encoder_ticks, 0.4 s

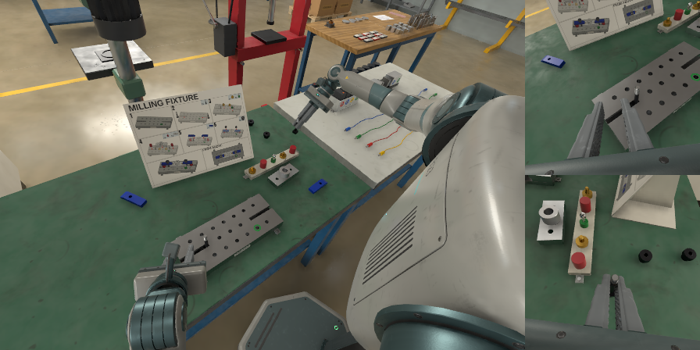R joints 7 61 1 70 -82 83 -85, 512 -607 956, 28 55 -79, 89 -45 0, 9. L joints 5 34 -25 136 -141 73 -1, 480 112 992, 48 -54 -69, -75 -66 0, 28. Torso joints 875. Camera 220 255 1603, 29 -60 -75, -84 -54 10
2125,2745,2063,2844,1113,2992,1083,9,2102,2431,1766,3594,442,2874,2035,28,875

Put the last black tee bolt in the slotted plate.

1902,2753,2193,3153,1123,2878,1308,0,2103,2430,1766,3593,442,2874,2035,28,875
